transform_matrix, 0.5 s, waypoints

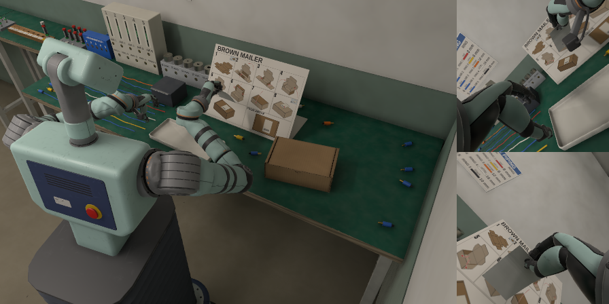R 615 -109 209, 81 -18 -56, 55 -10 83, 0, tips 13 38 103, 18 44 104, 3 44 105. L 477 108 158, 28 -3 -96, -96 7 -28, 59, tips 13 -4 105, 18 -75 105, 4 -75 105. Base. Camera -470 -607 1037, 66 29 -70, 35 -93 -5
right matrix: 0.204 0.555 0.807 0.615 0.979 -0.101 -0.178 -0.109 -0.018 0.826 -0.564 0.209; gripper: 0.000; thumb: 0.013 0.038 0.103; index: 0.018 0.044 0.104; middle: 0.003 0.044 0.105
left matrix: -0.073 -0.958 0.278 0.477 -0.997 0.068 -0.030 0.108 0.010 -0.279 -0.960 0.158; gripper: 0.059; thumb: 0.013 -0.004 0.105; index: 0.018 -0.075 0.105; middle: 0.004 -0.075 0.105
base: 0.000 0.000 0.000

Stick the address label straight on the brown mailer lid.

right matrix: 0.204 0.555 0.806 0.615 0.979 -0.101 -0.178 -0.112 -0.017 0.826 -0.564 0.208; thumb: 0.017 0.065 0.086; index: 0.016 0.020 0.089; middle: 0.005 0.029 0.097
left matrix: -0.073 -0.958 0.278 0.477 -0.997 0.067 -0.029 0.106 0.009 -0.279 -0.960 0.159; gripper: 0.058; thumb: 0.013 -0.003 0.105; index: 0.018 -0.076 0.105; middle: 0.004 -0.075 0.106
base: -0.026 -0.124 -0.256
